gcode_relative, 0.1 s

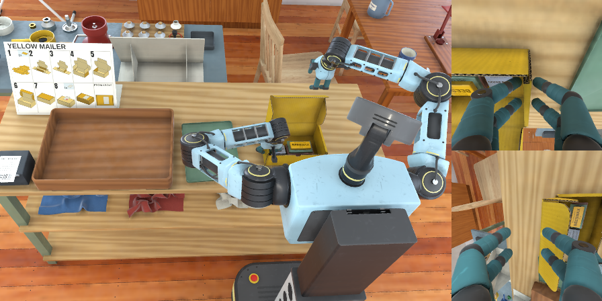R 578 -52 318, 42 0 -91, -91 0 -42, 45, tips 19 -31 131, 19 30 131, -19 31 131, -19 -31 131. L 450 113 70, 37 0 -93, -1 100 0, 15, tips 19 16 130, 19 -15 131, -19 -15 131, -19 16 131. Base. Camera -476 421 1275, 60 -9 -79, -7 -100 7

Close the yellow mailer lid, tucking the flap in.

T1 G91 G1 X-3.2 Y0.0 Z-5.4 A0.0 B0.0 C0.0 S45.3
T2 G91 G1 X0.0 Y0.0 Z0.0 A0.0 B0.0 C0.0 S8.2
T2 M100 (thumb) 0.0 -1.9 -0.7
T2 M100 (index) 0.0 1.7 -0.7
T2 M100 (middle) 0.0 2.6 -0.2
T2 M100 (ring) 0.0 -1.4 -0.7
